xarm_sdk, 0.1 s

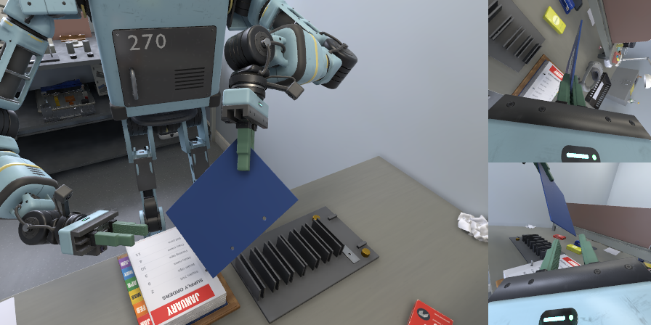R 508 -174 908, 57 80 20, 69 -60 40, 36. L 544 29 1053, 61 -25 -75, 47 -64 60, 3. Base. Camera 930 -164 1385, -71 35 -61, 40 91 7
right.set_servo_cartesian([508.5, -174.0, 907.5, 64.0, -63.3, 167.9])
right.set_gripper_position(276)
left.set_servo_cartesian([544.0, 29.4, 1053.1, 141.3, -15.8, 48.6])
left.set_gripper_position(20)
base.move(0.0, 0.0, 0.0)

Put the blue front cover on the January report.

right.set_servo_cartesian([536.9, -155.7, 912.9, 65.9, -50.3, 165.3])
left.set_servo_cartesian([544.6, 10.2, 1052.6, 138.9, -10.6, 50.8])
left.set_gripper_position(3)
base.move(-0.1, 0.1, 0.0)
